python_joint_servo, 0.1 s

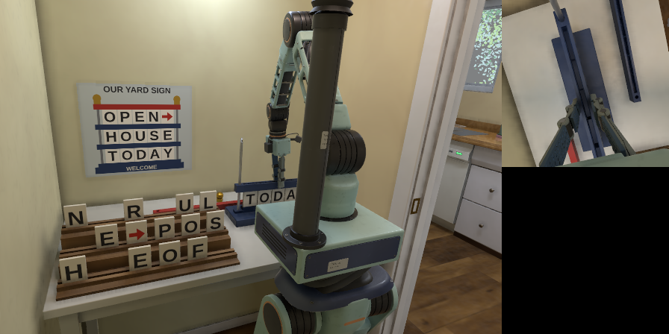R joints 1 32 -10 110 -2 37 -99, 486 -112 142, 0 -12 -99, -100 -1 0, 24. Torso joints 433. Base. Camera -571 482 572, 87 -39 -30, -39 -92 6
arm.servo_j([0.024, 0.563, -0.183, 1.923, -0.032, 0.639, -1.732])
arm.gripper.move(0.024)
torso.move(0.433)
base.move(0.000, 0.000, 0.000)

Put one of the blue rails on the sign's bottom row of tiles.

arm.servo_j([0.027, 0.574, -0.179, 1.923, -0.033, 0.627, -1.734])
arm.gripper.move(0.000)
